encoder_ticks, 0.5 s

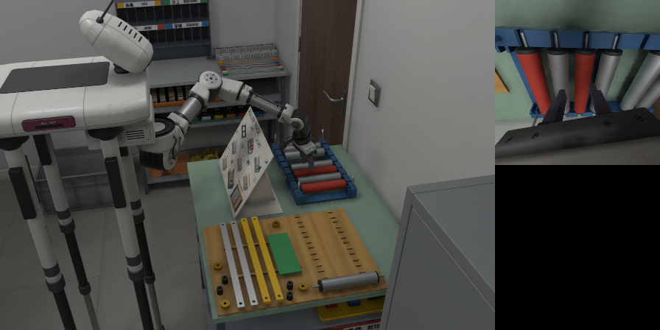R joints -58 110 113 90 -100 -57 135, 827 184 102, 25 7 -97, -27 96 0, 43. Torso joints 674. Base. Camera 293 -1411 1169, 15 83 -54, 98 -18 -2
1387,3295,3339,3075,912,1402,3588,43,674,0,0,2048

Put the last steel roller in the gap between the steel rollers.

1469,3295,3324,3105,952,1316,3238,48,673,0,0,2048
